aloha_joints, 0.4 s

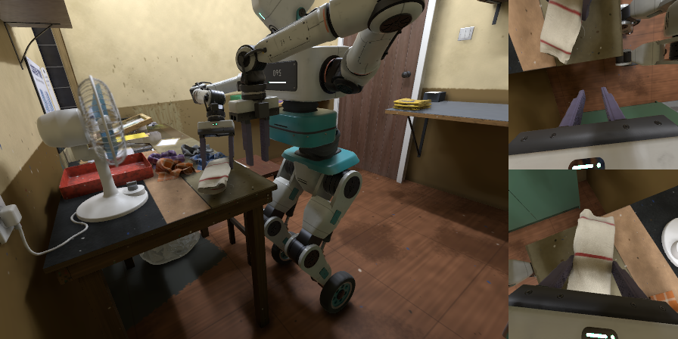R joints 76 41 -87 126 64 -65 30, 407 -30 818, 26 41 -88, 84 -55 -1, 88. L joints 127 46 -122 122 110 -74 -24, 373 194 901, 0 0 -100, -100 0 0, 40. Torso joints 281. Base. Camera 714 744 1134, -47 -79 -38, -84 53 -6
[2.215, 0.804, -2.127, 2.127, 1.919, -1.300, -0.416, 0.31, 1.321, 0.720, -1.523, 2.192, 1.111, -1.138, 0.525, 0.69, 0.281, 0.000, 0.000, 0.000]

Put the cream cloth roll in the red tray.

[2.215, 0.803, -2.127, 2.127, 1.919, -1.300, -0.416, 0.31, 1.390, 0.854, -1.436, 2.246, 1.210, -1.218, 0.593, 0.65, 0.281, 0.000, 0.000, 0.000]
